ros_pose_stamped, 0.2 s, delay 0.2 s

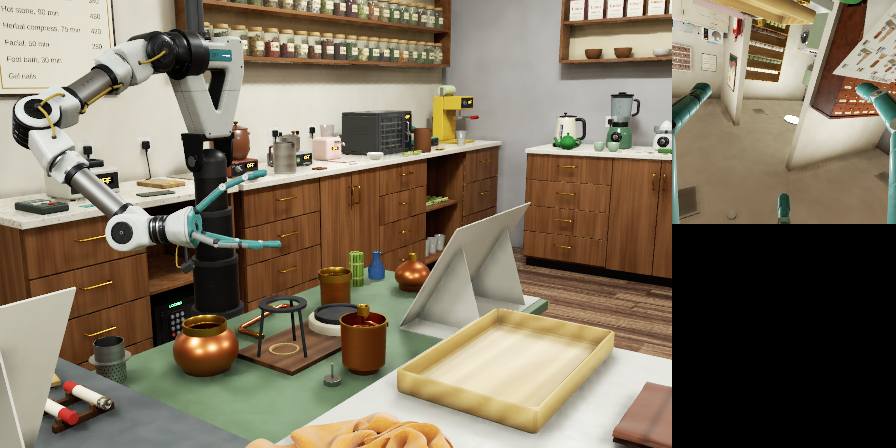R 596 -388 1032, 85 52 9, -53 80 30, 175, tips 0 -96 200, 83 48 200, -83 48 200. Base. Camera 1516 -1332 1292, -60 77 -20, 79 61 -1
pose: {position: {x: 0.5958, y: -0.3877, z: 1.0316}, orientation: {x: -0.084, y: 0.669, z: 0.308, w: 0.671}}
gripper: {position: 0.1749}
thumb: {thumb_x: 0.0000, thumb_y: -0.0962, thumb_z: 0.1996}
index: {index_x: 0.0834, index_y: 0.0481, index_z: 0.1996}
middle: {middle_x: -0.0833, middle_y: 0.0481, middle_z: 0.1996}
base: {forward: 0.0000, left: 0.0000, turn_left: 0.000}

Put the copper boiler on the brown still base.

pose: {position: {x: 0.6227, y: -0.3617, z: 0.9639}, orientation: {x: 0.043, y: 0.835, z: 0.317, w: 0.448}}
index: {index_x: 0.0832, index_y: 0.0480, index_z: 0.1996}
middle: {middle_x: -0.0832, middle_y: 0.0479, middle_z: 0.1996}
base: {forward: 0.0000, left: 0.0001, turn_left: 0.000}
